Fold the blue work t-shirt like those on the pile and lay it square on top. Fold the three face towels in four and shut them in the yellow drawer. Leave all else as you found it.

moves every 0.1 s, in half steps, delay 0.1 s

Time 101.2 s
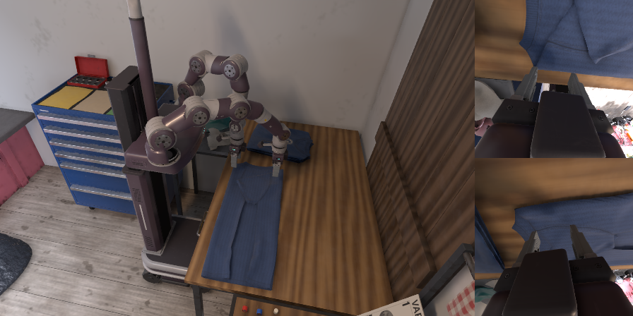C540 R556751529499600499487499401063e504653511 L507754547500600500475500403063e501627550

R508510524502506496500 L499504496500494500500
R504504509
hold
R497498500500500500500
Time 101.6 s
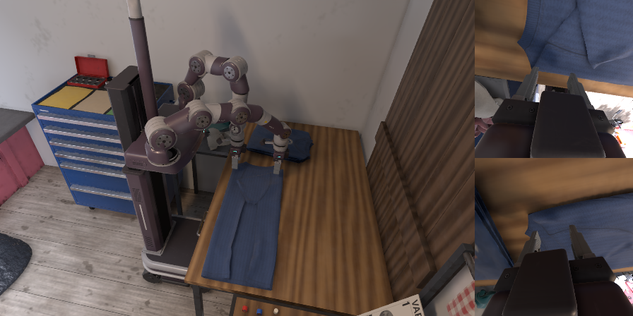C540 R559754536500600499481500402060e504659515 L507755546500600500481500402060e501629549

R497498500
hold
L498498501500498500500
hold
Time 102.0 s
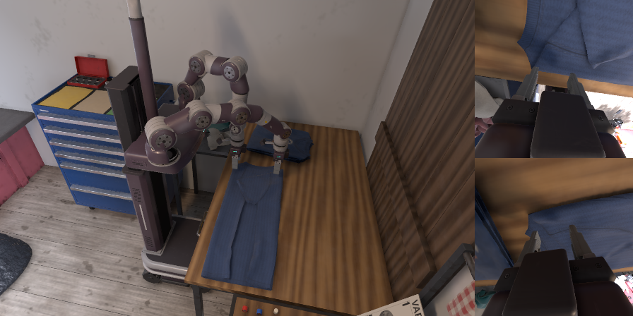C540 R559754536500600499481499402060e504659515 L507755546500600500481500402060e501629549

R498498497 L499498498
hold
R499498498
R499498498
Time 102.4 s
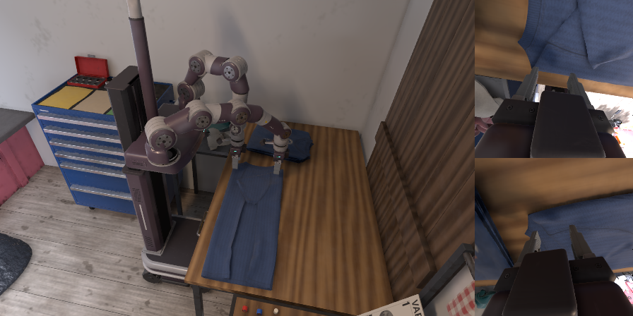C540 R559754536500600499481500402060e504659515 L507755546500600500481500402060e501629549

hold
hold
R500502500 L499502498
R503508498 L499508498
